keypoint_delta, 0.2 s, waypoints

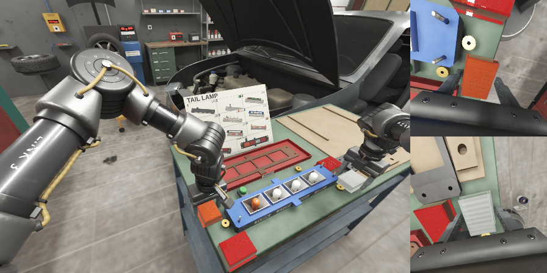R 574 531 449, 0 100 0, 42 0 -91, 74. L 7 531 324, 0 100 0, -91 0 -42, 74. Base. Camera 556, 0 59 81, 100 0 0

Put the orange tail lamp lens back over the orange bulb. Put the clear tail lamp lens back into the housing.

R500500500 L500500500 B500500500
